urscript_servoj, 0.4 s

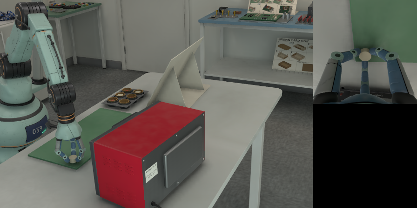R joints 29 33 95 8 43 -94, 438 -261 780, 0 0 -100, 51 86 0, 26, tips 0 -20 147, 18 11 147, -19 11 146. Torso joints 162. Base. Camera 1295 -1247 1520, -42 82 -40, 90 43 -5
servoj([0.5143, 0.5674, 1.6575, 0.1446, 0.7503, -1.6434])
rq_move(209)
set_thumb([0.000, -0.020, 0.147])
set_index([0.018, 0.011, 0.147])
set_middle([-0.019, 0.011, 0.146])
set_torso([0.162])
set_base([0.000, 0.000, 0.0000])

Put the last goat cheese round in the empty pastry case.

servoj([0.4393, 0.4345, 1.7650, 0.1230, 0.7660, -1.5519])
rq_move(235)
set_thumb([0.000, -0.014, 0.144])
set_index([0.010, 0.006, 0.143])
set_middle([-0.012, 0.007, 0.144])
